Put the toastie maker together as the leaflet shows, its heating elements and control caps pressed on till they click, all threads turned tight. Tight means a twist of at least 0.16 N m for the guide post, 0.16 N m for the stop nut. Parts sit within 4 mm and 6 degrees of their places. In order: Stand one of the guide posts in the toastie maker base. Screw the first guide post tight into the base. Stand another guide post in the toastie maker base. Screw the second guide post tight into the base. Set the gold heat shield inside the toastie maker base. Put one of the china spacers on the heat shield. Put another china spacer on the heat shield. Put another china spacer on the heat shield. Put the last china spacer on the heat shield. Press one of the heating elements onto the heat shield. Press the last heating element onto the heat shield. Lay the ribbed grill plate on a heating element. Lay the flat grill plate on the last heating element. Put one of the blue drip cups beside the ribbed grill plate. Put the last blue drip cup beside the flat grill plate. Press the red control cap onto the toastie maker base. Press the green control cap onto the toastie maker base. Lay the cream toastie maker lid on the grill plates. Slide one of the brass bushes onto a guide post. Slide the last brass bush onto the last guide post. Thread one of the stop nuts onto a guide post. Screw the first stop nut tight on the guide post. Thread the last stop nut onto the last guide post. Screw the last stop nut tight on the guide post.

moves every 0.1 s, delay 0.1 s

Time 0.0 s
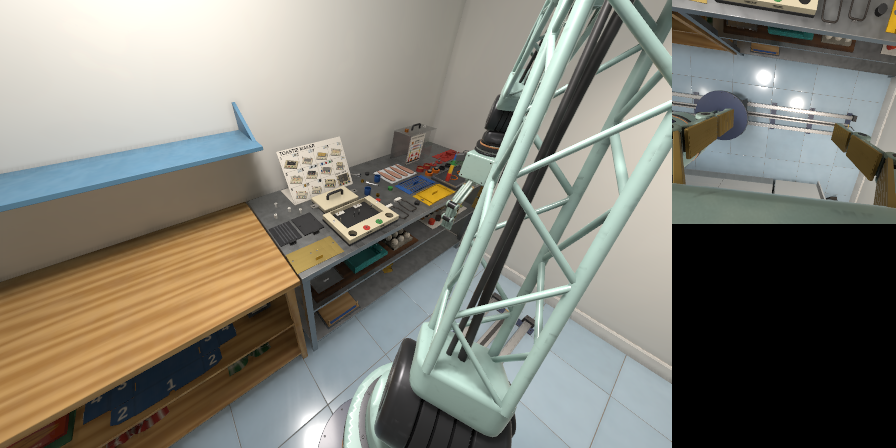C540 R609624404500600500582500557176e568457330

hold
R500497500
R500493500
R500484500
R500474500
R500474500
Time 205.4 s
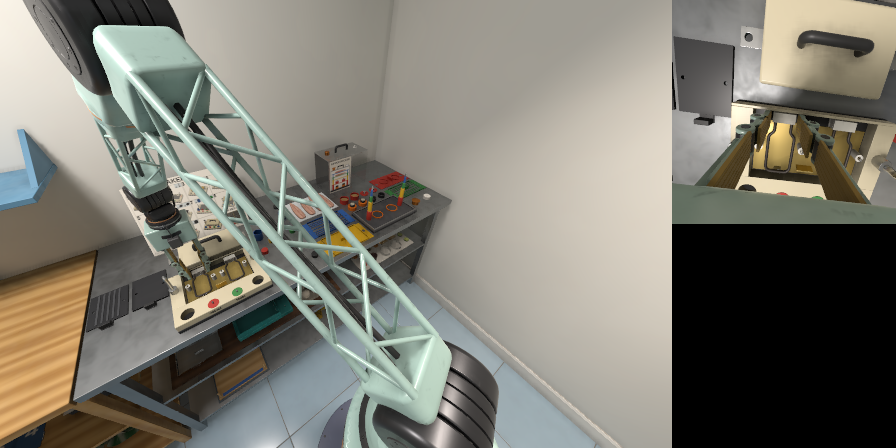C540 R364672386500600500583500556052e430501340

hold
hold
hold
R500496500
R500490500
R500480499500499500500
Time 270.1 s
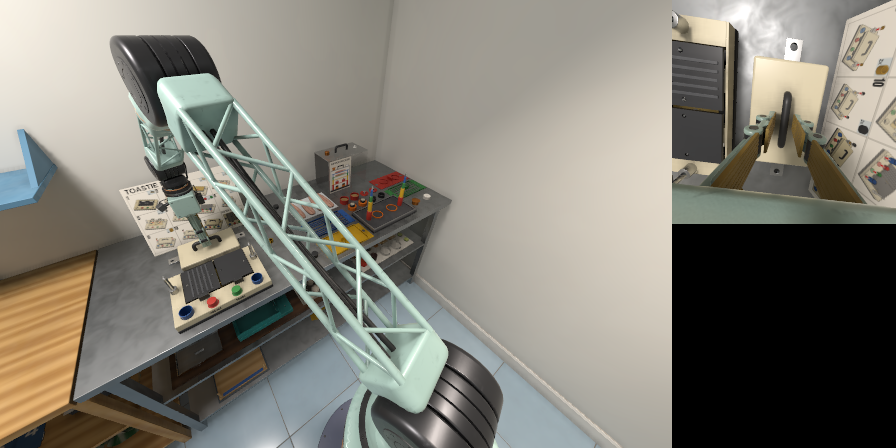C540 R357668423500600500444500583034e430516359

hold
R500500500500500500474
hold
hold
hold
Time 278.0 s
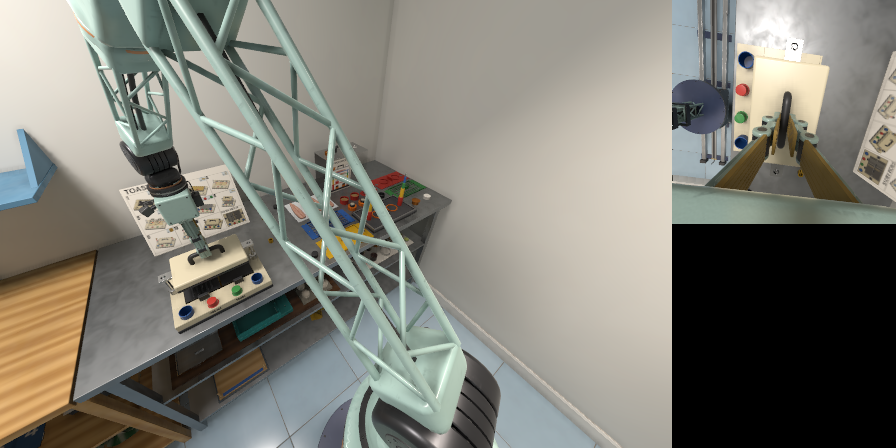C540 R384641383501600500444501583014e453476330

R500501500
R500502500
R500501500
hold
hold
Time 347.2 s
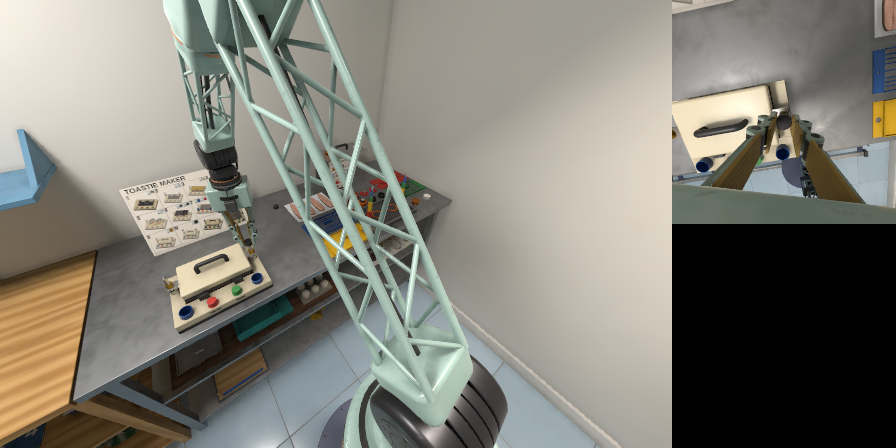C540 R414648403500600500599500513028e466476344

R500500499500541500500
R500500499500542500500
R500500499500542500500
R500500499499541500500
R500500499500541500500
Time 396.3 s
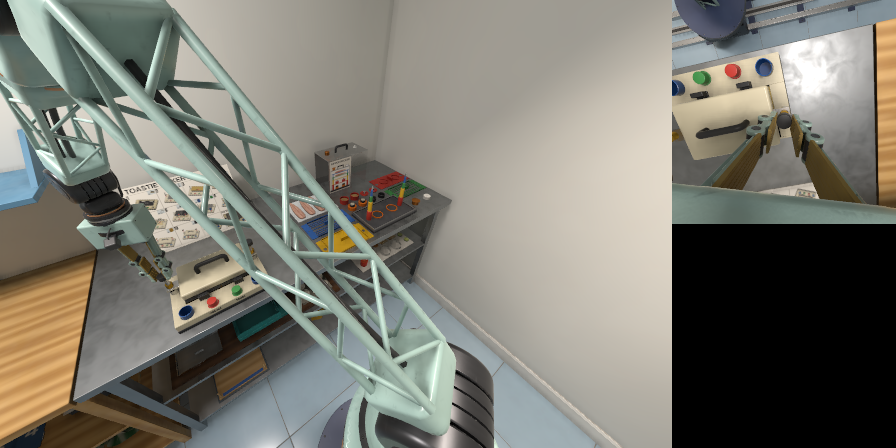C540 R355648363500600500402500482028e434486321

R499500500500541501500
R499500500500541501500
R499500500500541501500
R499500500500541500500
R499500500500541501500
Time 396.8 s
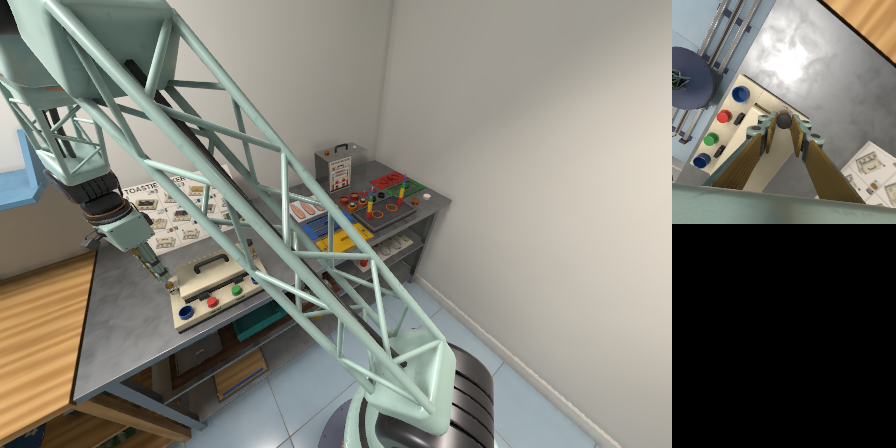C540 R355648363500600500417500556028e434486321

R499500500500541501500
R498500500500542501500
R498500500500542500500
R498500500500541501500
R498500500500541501500
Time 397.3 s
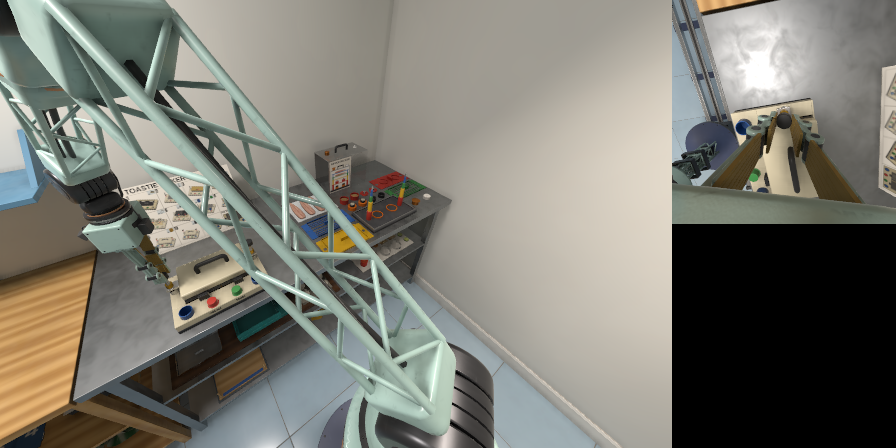C540 R355648363501600500479500598028e433486321

R498500501500542501500
R498500501500542500500
R498500501500541501500
R498500501500541501500
R498500501500541501500
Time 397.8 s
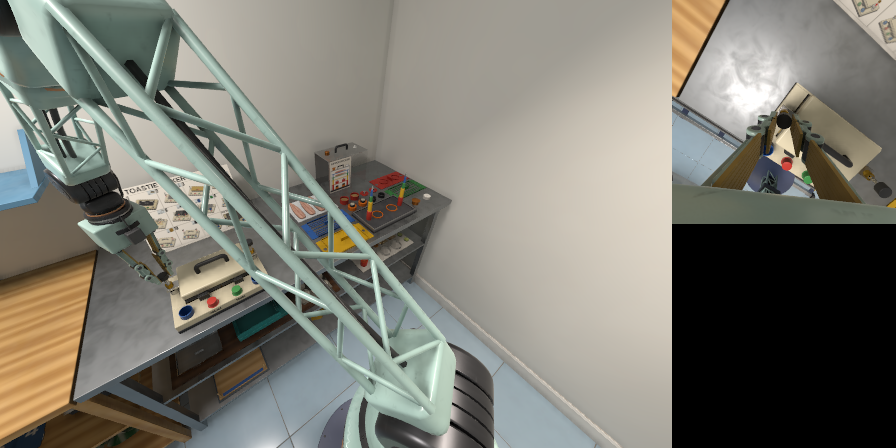C540 R355648363500600500552500585028e434486321

R498500501500541500500
R498500501500541500500
R499500501500542501500
R499500501500541501500
R499500501500541500500
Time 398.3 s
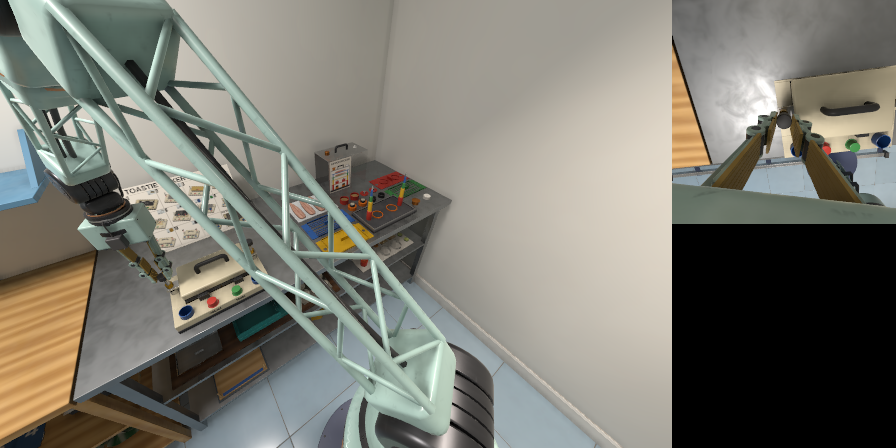C540 R355648363500600499597500525028e434486321

R499500501500541500500
R499500501501542500500
R499500501500542500500
R499500501500541500500
R500500501500541500500
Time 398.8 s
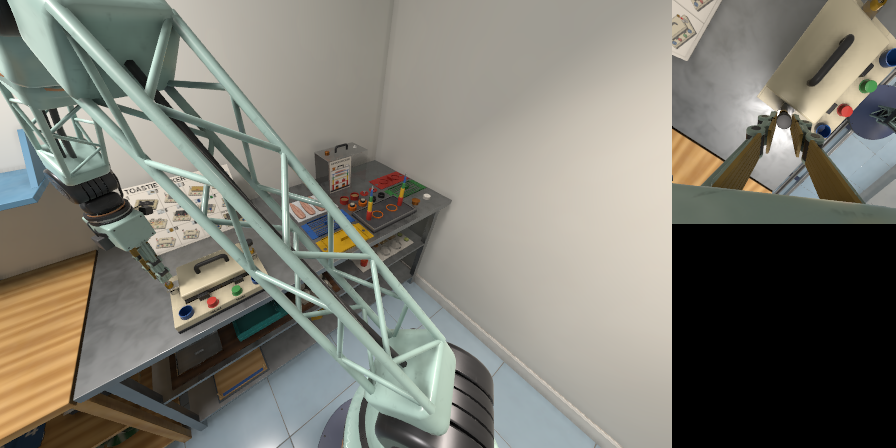C540 R355648363500600499583500445028e434486321

R500500501500541500500
R500500501500541500500
R500500501500541500500
R500500501500542500500
R500500501500542500500
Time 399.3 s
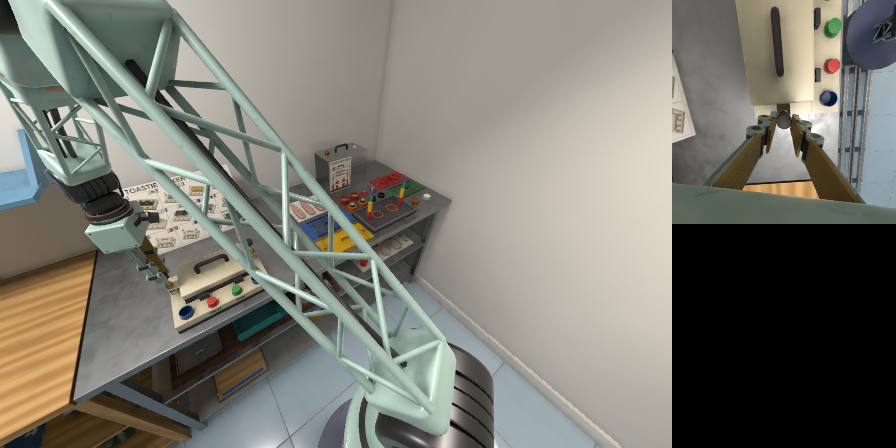C540 R355648363500600500530500405028e434486321

R500500500500539500510
R500500500500527500508
R500500500500514500500
R500500500500505500500
hold
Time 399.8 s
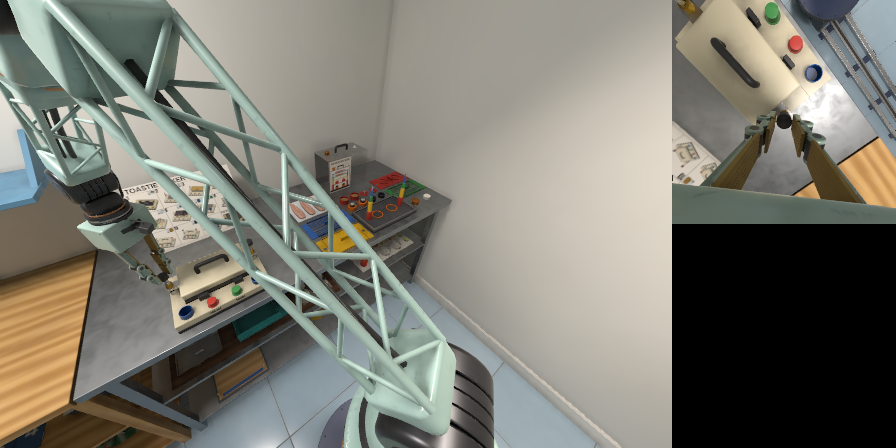C540 R355648363500600500473500404037e434486321

hold
hold
hold
R500500500500483500500
R500500500500466500500
R500500500500458500500
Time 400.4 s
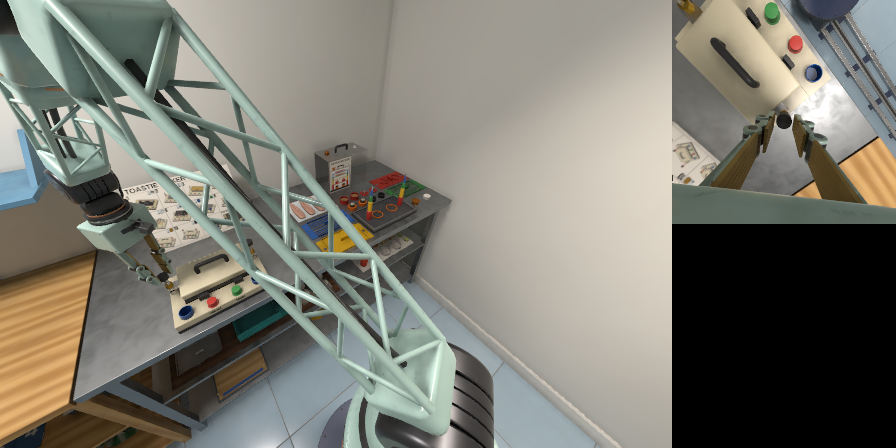C540 R355648363499600500488500401037e434486321

R500500500500459500500
R500500500500459500500
R500500500500458500500
R500500500500458500500
R500500500500459500500
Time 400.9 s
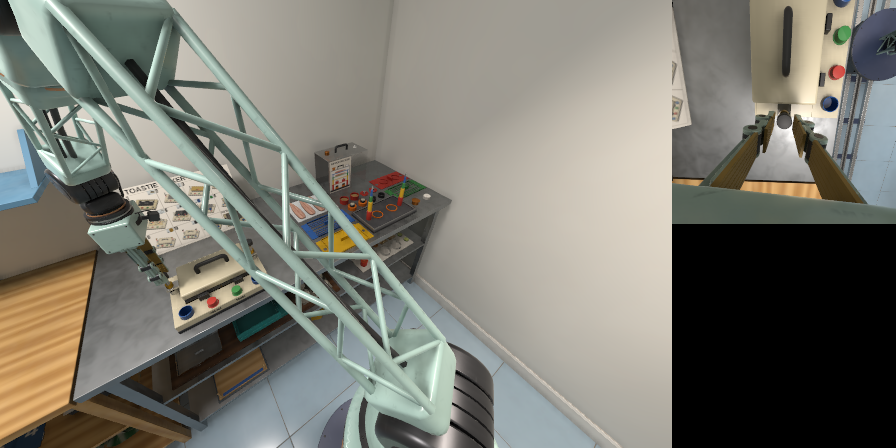C540 R355648363499600500555500416036e434486321

R500500501500459500500
R500500501500459500500
R500500500500459500500
R500500500501459500500
R500500500501459500500
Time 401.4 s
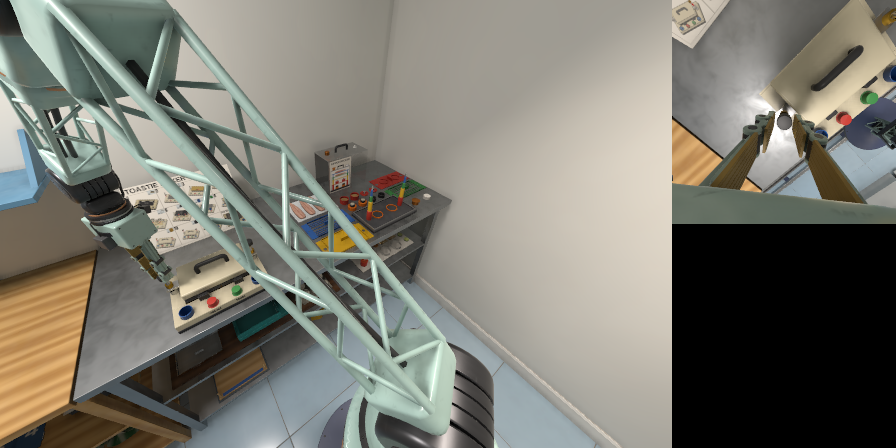C540 R355648363500600499597500477037e434486322

R500500500500459500500
R500500500500459500500
R500500500500459500500
R500500499500459500500
R500500500500458500500
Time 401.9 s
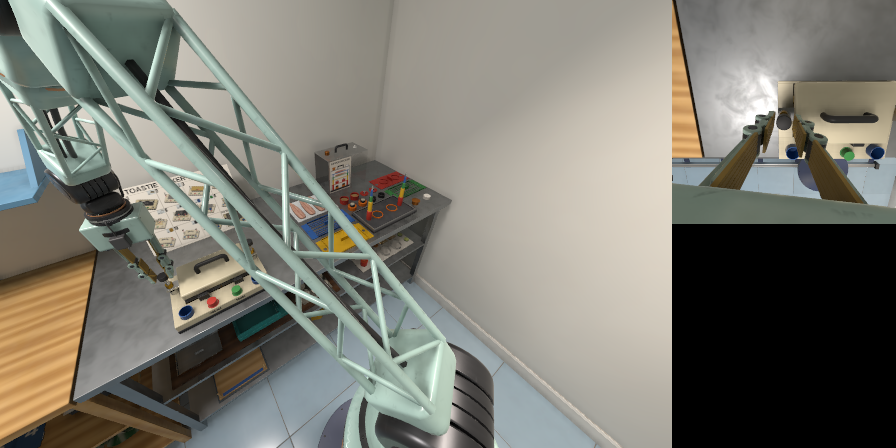C540 R355648363500600500586500551037e434486321

R500500500500458500500
R500500500500459500500
R500500500500459500500
R500500500500459500500
R500500500500459500500
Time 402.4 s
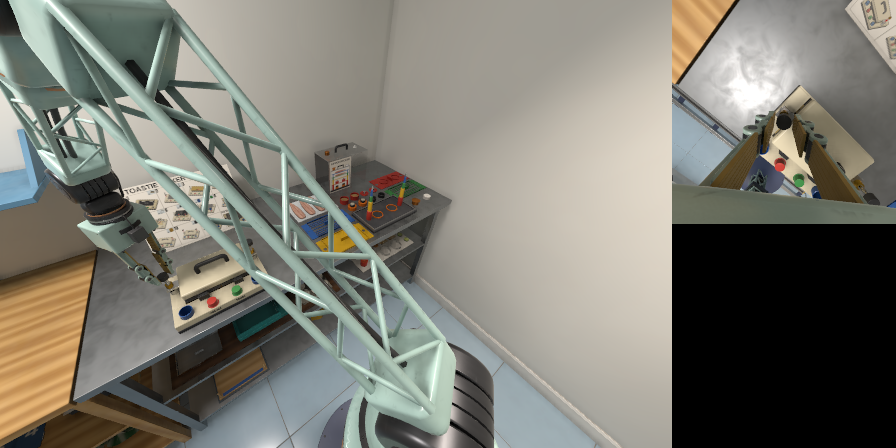C540 R355648363500600500527500596036e434486321

R500500500500459500500
R500500500500459500500
R500500500500458500500
R500500500500458500500
R500500500500459500500
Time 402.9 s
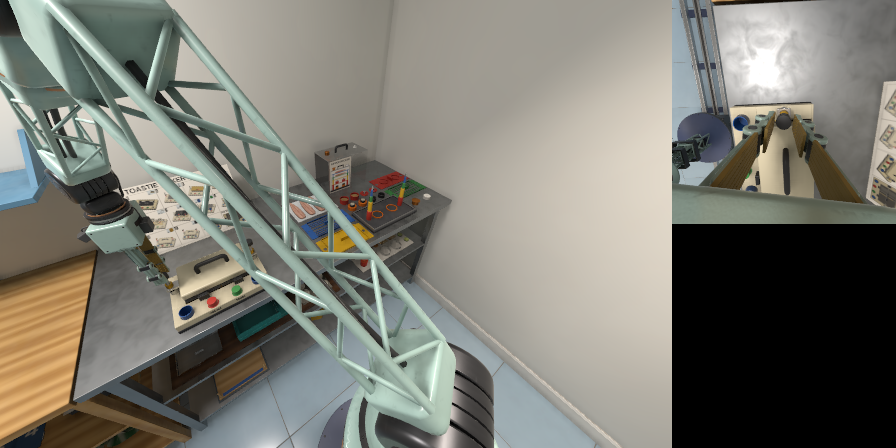C540 R355648363500600500453500588036e433486321

R500500500500459501500
R500500500500459501500
R500499500501459500500
R500500500501459500500
R500500500500458500500
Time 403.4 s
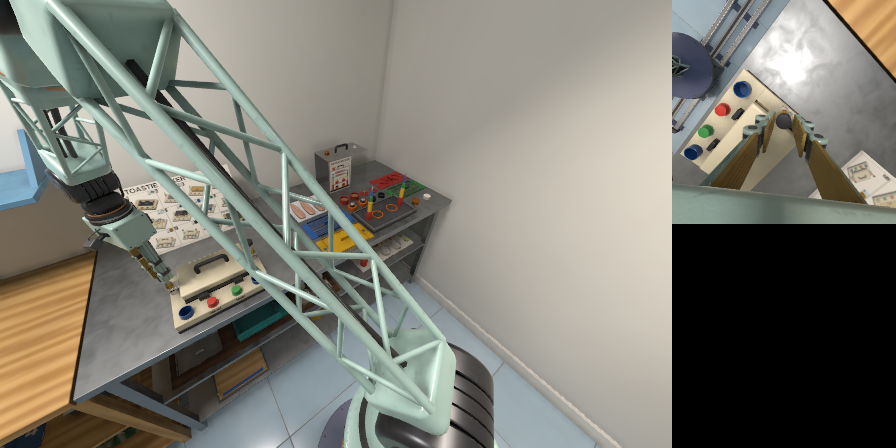C540 R355648363500600500405500531037e434486321

R500500501500459500500
R500500500500459500500
R500500500500459500500
R500500500500458500500
R500500500500461500488
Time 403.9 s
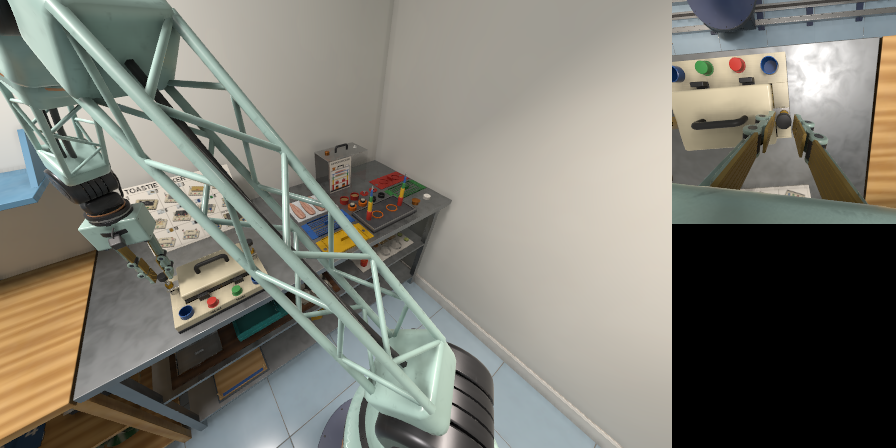C540 R355648363500600500410500456036e434486321

R500500500500473500500
R500500500500486500500
hold
hold
R500500500500500500493
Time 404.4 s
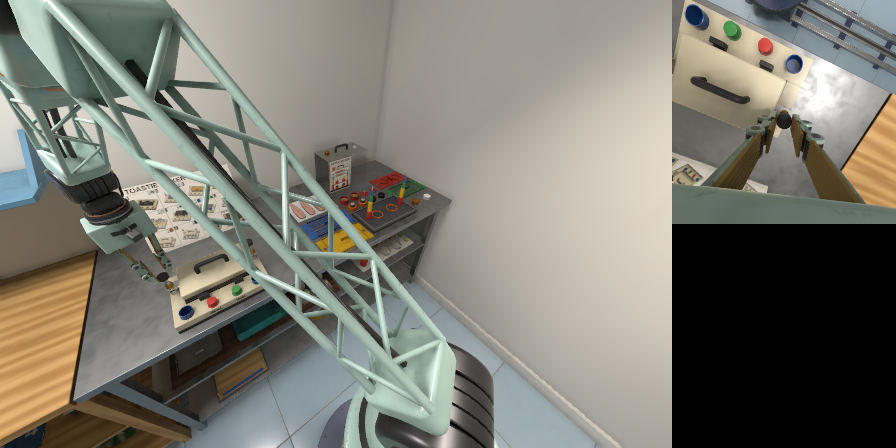C540 R355648363500600500436500423029e434486321

R500500500500500500504
hold
hold
R500500500500517500500
R500500500500534500500
R500500500500541500500
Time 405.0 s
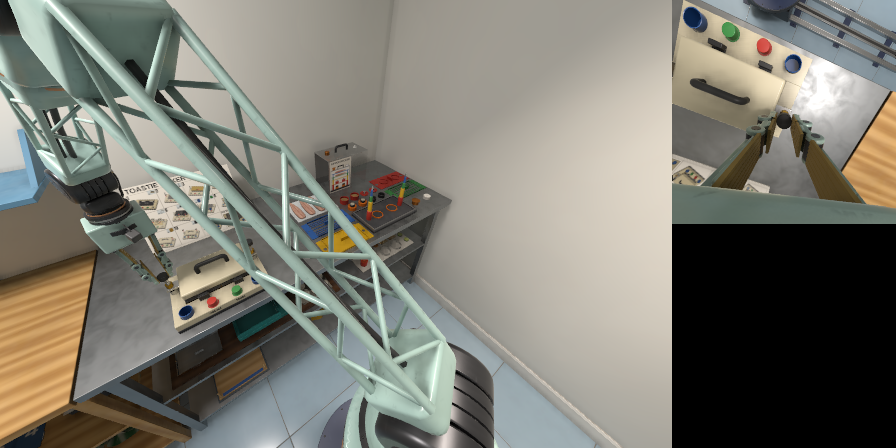C540 R355648363500600500429500429029e434486321

R500500500500541500500
R500500500500541500500
R500500500500542500500
R499500500500542500500
R499500500500541500500
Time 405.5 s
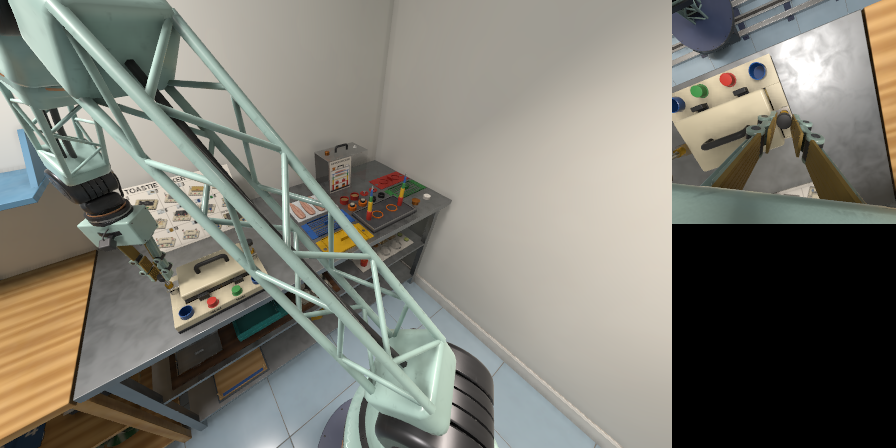C540 R355648363500600500400500498029e434486321

R499500500500541500500
R499500500500541500500
R499500500500541500500
R499500500500542501500
R499500500500542501500
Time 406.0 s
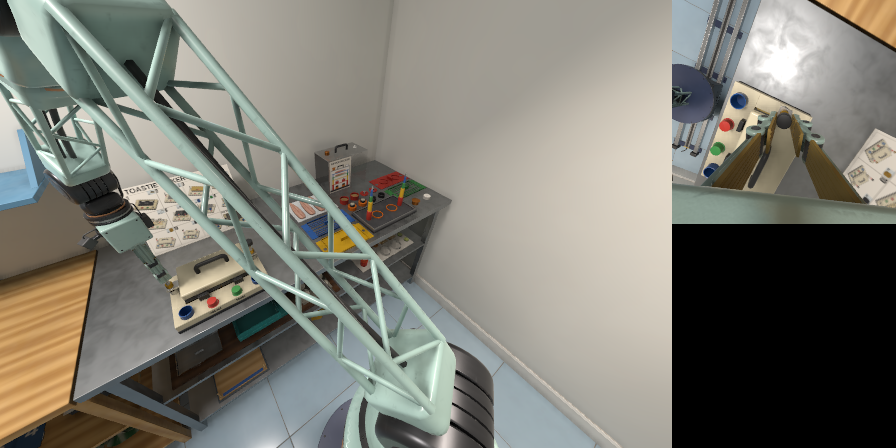C540 R355648363500600500432500573029e434486321

R499500500500542500500
R499500500499541500500
R499500500500541501500
R499500500500541501500
R498500500500541500500
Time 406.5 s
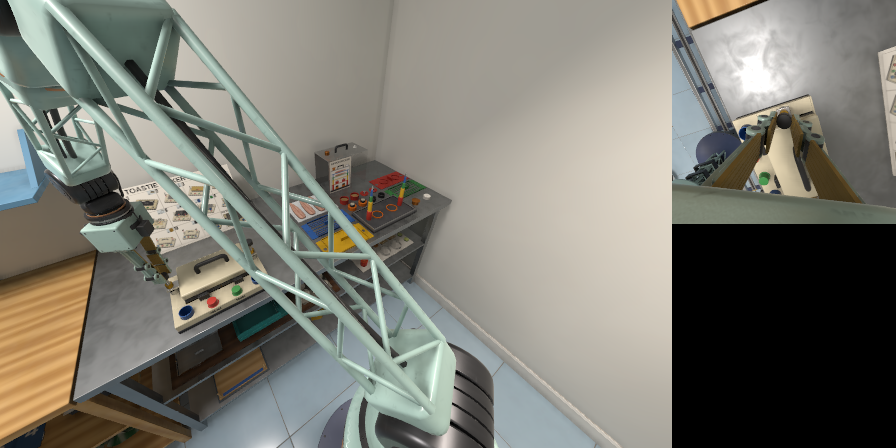C540 R355648363500600500494500600029e434486321

R498500501499541500500
R498500501500542501500
R499500501500542501500
R499500501500541501500
R499500501500541501500
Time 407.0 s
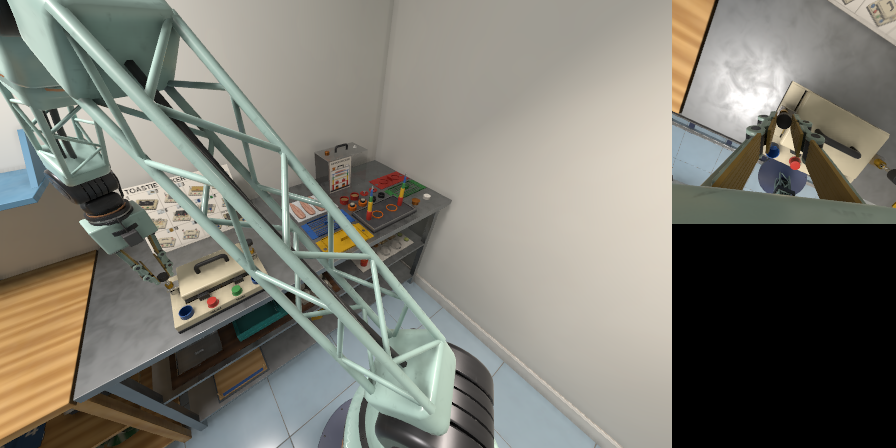C540 R355648363500600500565500576029e433486321

R499500501500541500500
R499500501500541500500
R499500501500542501500
R499500501500542501500
R499500501500541500500
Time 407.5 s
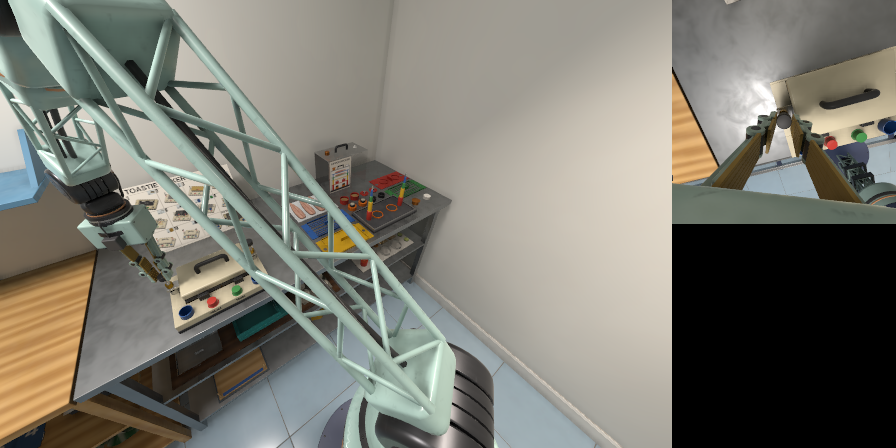C540 R355649363500600500599500510029e434486321

R499500501500541500500
R499500501501542501500
R500500501500541500500
R500500501500541500500
R500500501500541500500
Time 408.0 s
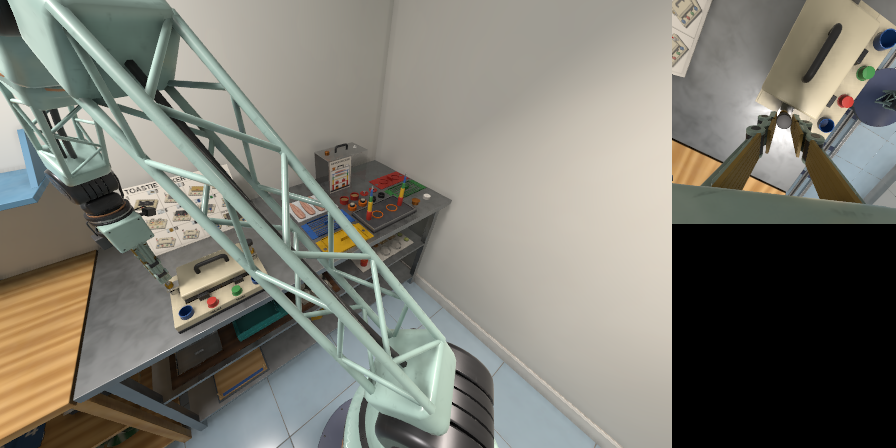C540 R355649363500600499574500433029e434486321

R500500501501542500500
R500500501500542500500
R500500501500541500500
R500500501500541500500
R500500501500539500510
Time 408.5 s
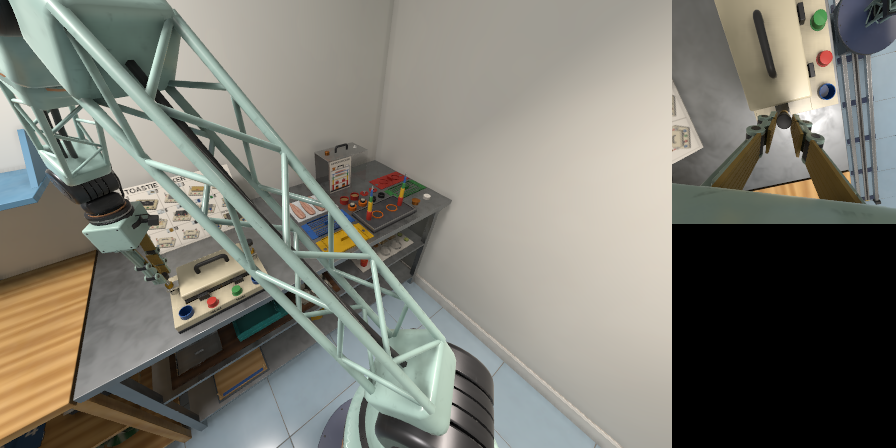C540 R355649363500600500514500401029e434486321

R500500500500527500507
R500500500500514500500
R500500500500505500500
hold
hold
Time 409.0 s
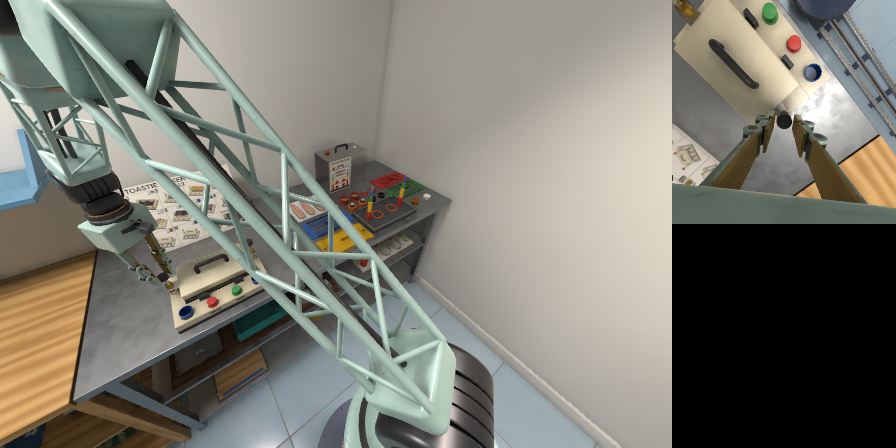C540 R355649363500600500472500404036e434486321

hold
hold
R500500500500484500500
R500500500500467500500
R500500500500460500500
R500500500500460500500
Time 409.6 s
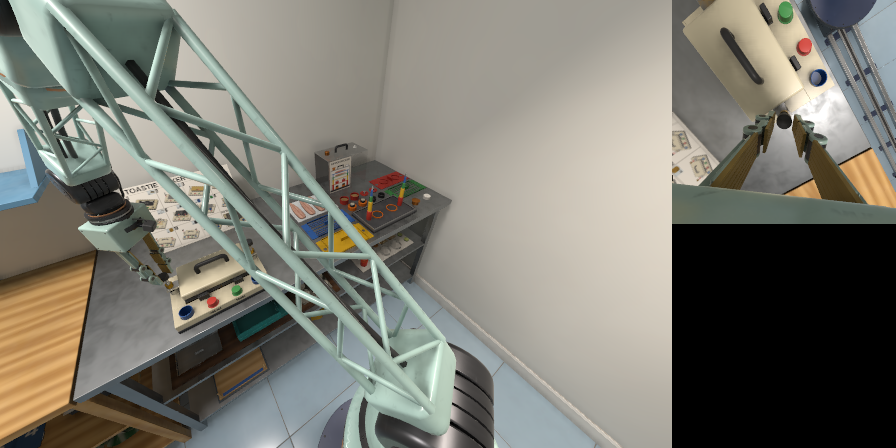C540 R355649363500600500495500400036e434486321

R500500500500460500500
R500500500500459500500
R500500500500459500500
R500500500500460500500
R500500500500460500500
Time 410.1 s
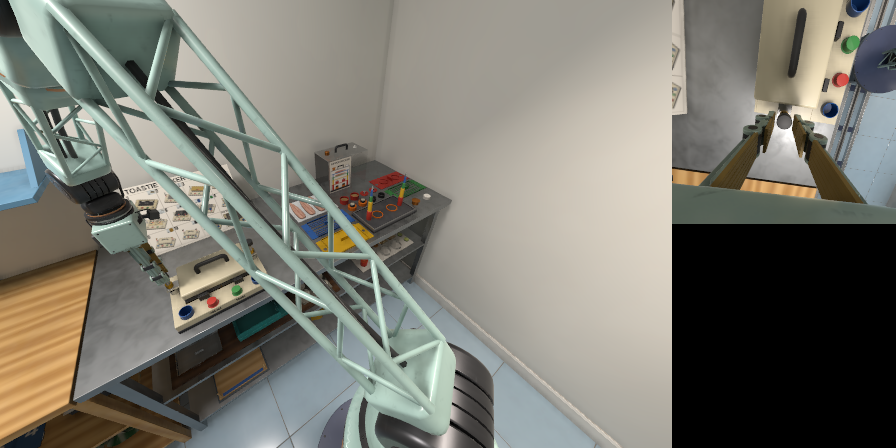C540 R355649363500600500564500423036e433486321

R500500500500460500500
R500500500500460501500
R500500500500461501500
R500500500500460500500
R500500500501460500500
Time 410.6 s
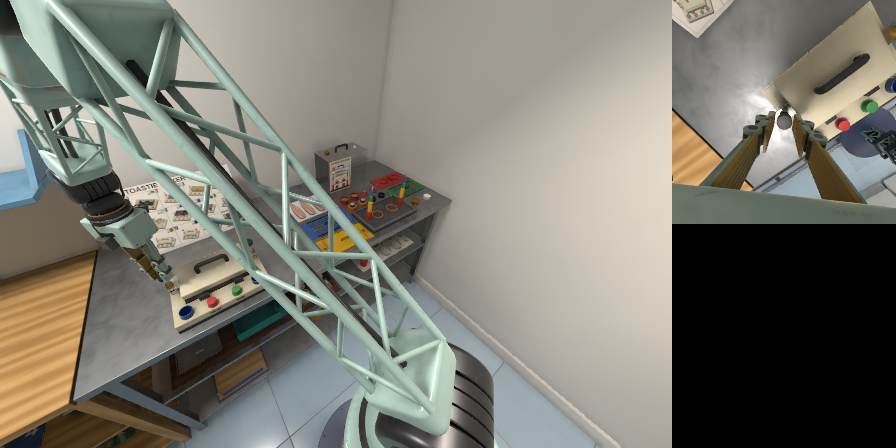C540 R355649363499600500599501487036e434486321

R500500500501460500500
R500499500500460500500
R500500500500460500500
R500501500500460500500
R500500500500460500500
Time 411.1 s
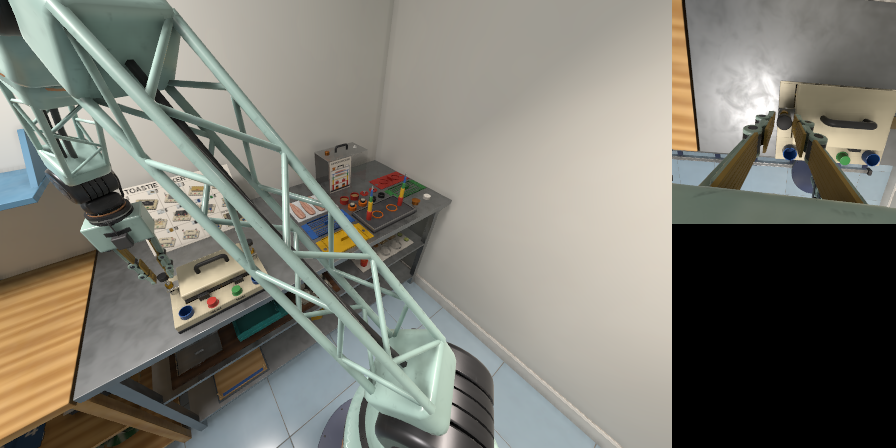C540 R355649363500600500582500557036e434486321

R500500500500460500500
R500500500500460500500
R500500500500463500483
R500500500500474500500
R500500500500486500500
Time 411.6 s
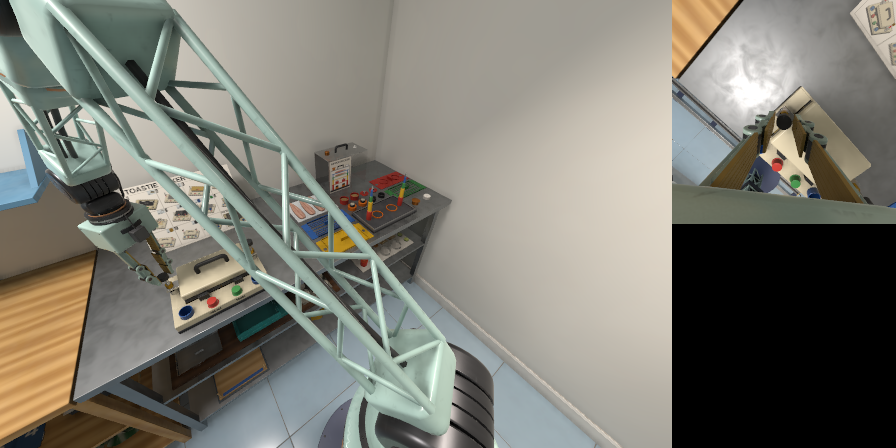C540 R355649363500600500523501597036e434486321

hold
hold
R500500500501500500500
hold
hold
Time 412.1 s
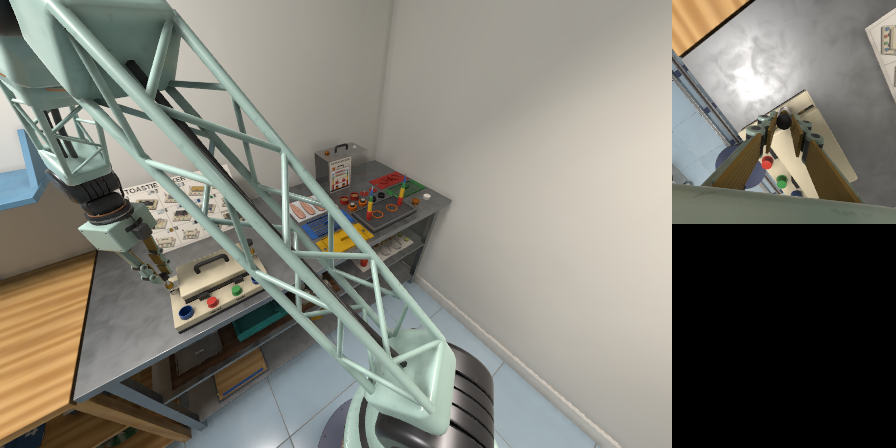C540 R355649363500600500511500599028e434486321

hold
R500500500500517500500
R500500501500534500500
R500500500500541500500
R500500500500541500500
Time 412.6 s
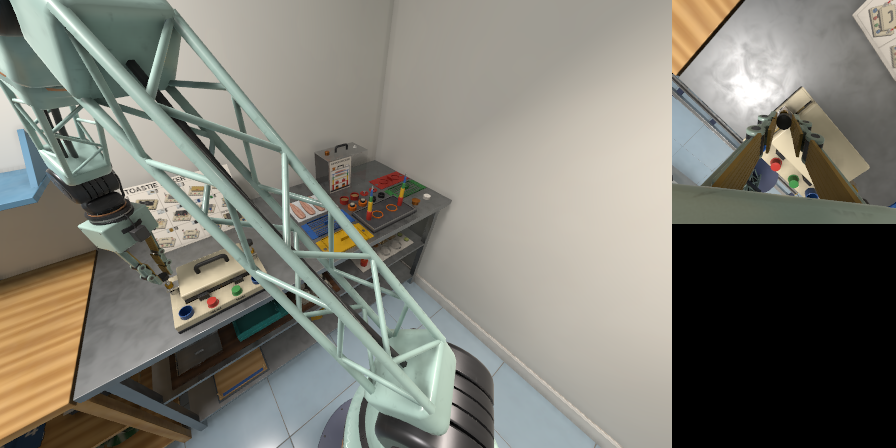C540 R355649363500600499534501594028e434486321

R500500500500541500500
R500500500500541499500
R500500500500541499500
R500500500500541500500
R500500500500541500500
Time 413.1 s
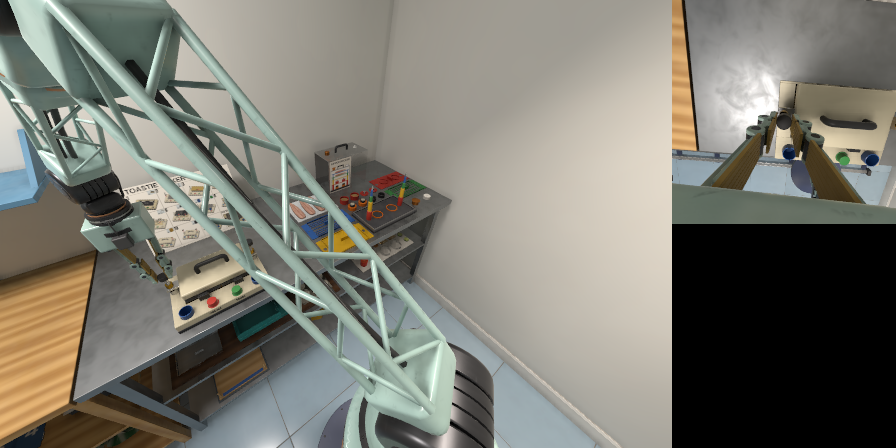C540 R355649363500600500589500545028e434486321

R499500500500541500500
R499500500499541500500
R499500500499541500500
R499500500500541500500
R499500500500541500500
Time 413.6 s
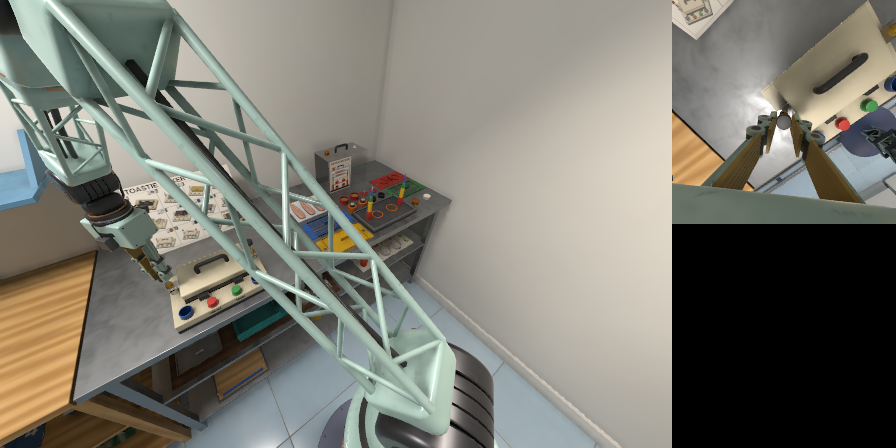C540 R355649363500600500596500471028e434486321

R499500500499542500500
R499500500499542500500
R499500500500543500500
R499500501500541500500
R500500501500529501500
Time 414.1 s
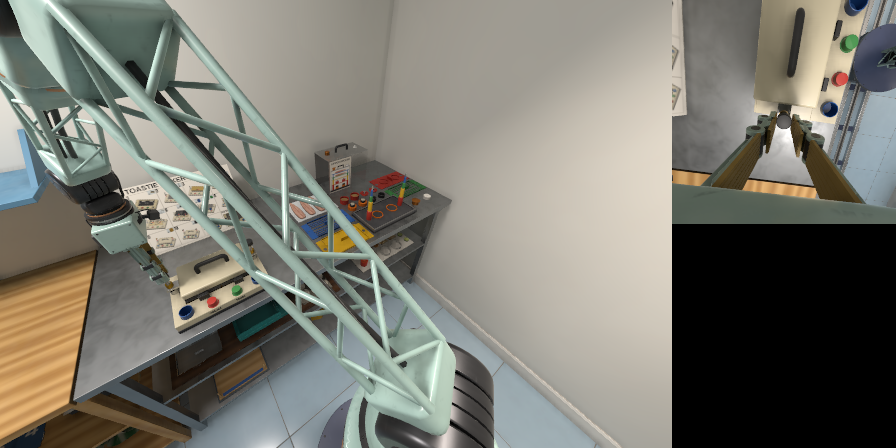C540 R355649363500600500551500414029e433486321

R500500501500516501500
hold
R499500500500504500500
hold
hold
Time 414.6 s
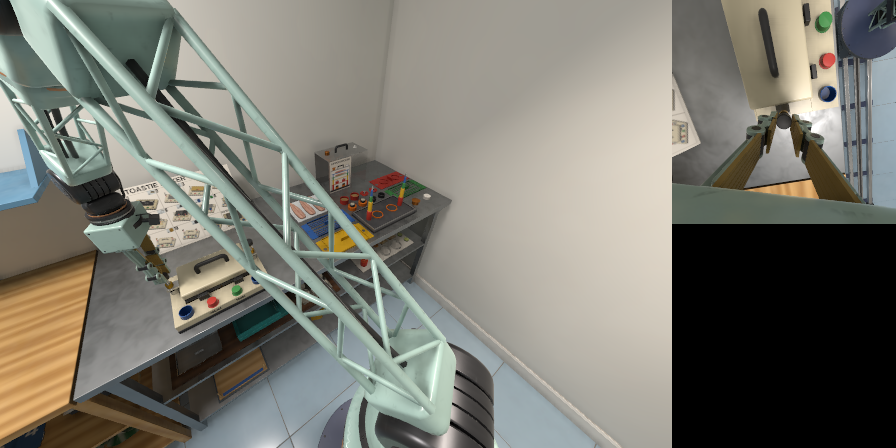C540 R355649363499600500526500403028e434486321

R500500501500502500510
hold
hold
hold
hold
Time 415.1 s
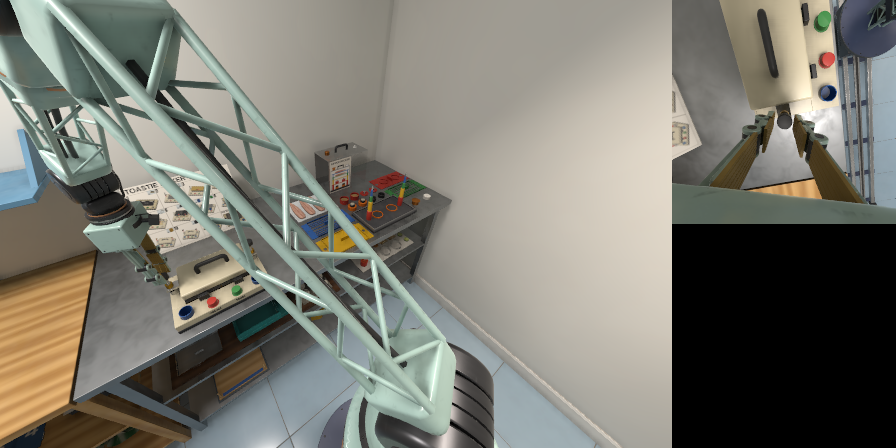C540 R355649363499600500525500403038e434486321

hold
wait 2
R500497500
R500493500
R500483500
R500473500500500500540
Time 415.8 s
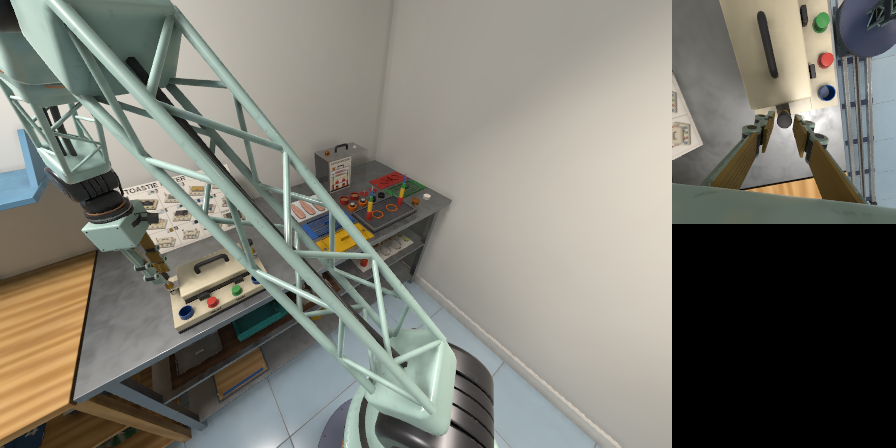C540 R355645363499600500524500403038e435485321

R503463500500500500540
R507459501500500499540
R515457504500500499540
R521459506500500500532
R524465506
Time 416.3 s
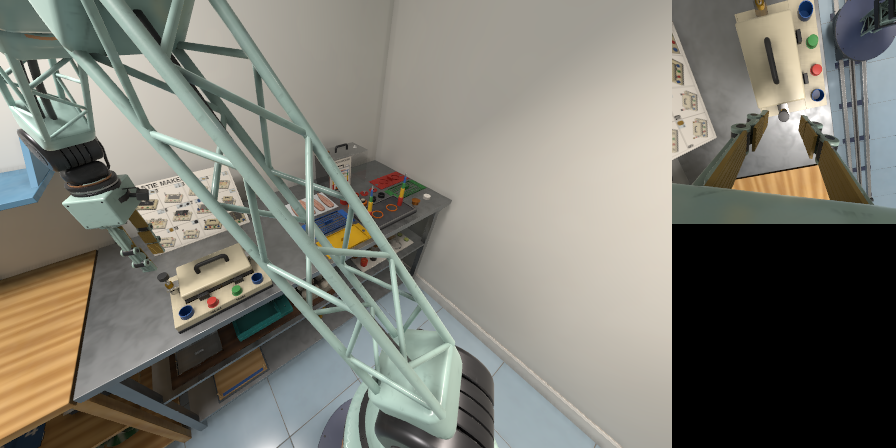C540 R359626364499600500524501403070e444477317

R523472505
R516484504
R509493502
hold
hold
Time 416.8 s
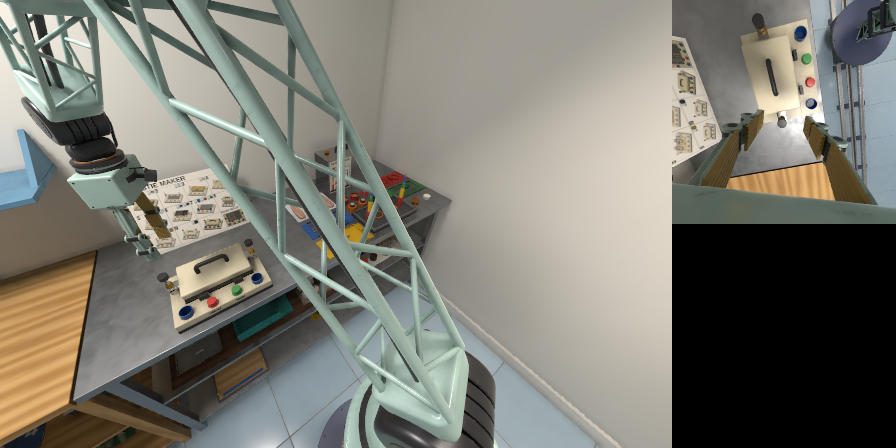C540 R368616366498600500524501403080e455469315

hold
hold
hold
hold
hold
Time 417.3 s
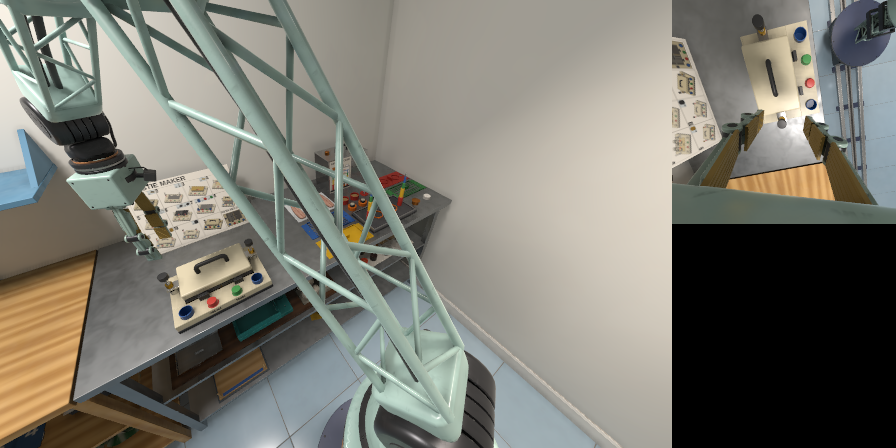C540 R368616366499600500524500403080e454469315

hold
hold
hold
hold
hold
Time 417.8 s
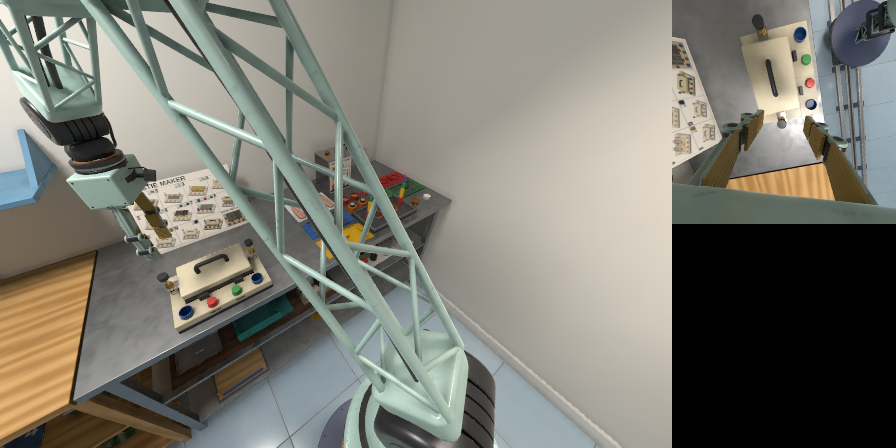C540 R368616366499600500524500403080e454469315

done
